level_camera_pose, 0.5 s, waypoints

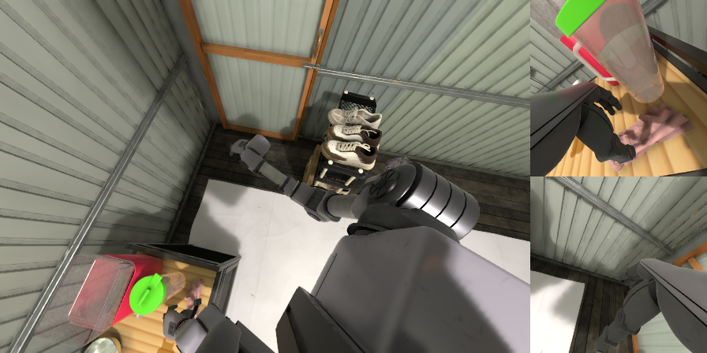R -120 794 407, 0 100 0, -82 0 57, 96, tips 15 -12 123, 26 105 124, 5 106 125, -16 106 122, -40 102 103. L -320 852 -242, 0 100 0, 100 0 -1, 66, tips 15 -6 124, 24 -88 126, 5 -88 125, -14 -87 122, -37 -88 109. Base. Head -55 69. Camera 912, 0 93 36, 100 0 0
R470699352500600500418500557096t500500500i500500500m500500500r500500500l500500500 L420713190500600500600500499066t500500500i500500500m500500500r500500500l500500500 B500500500 E500500

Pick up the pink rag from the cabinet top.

L422720193500600500600500499067r500501500
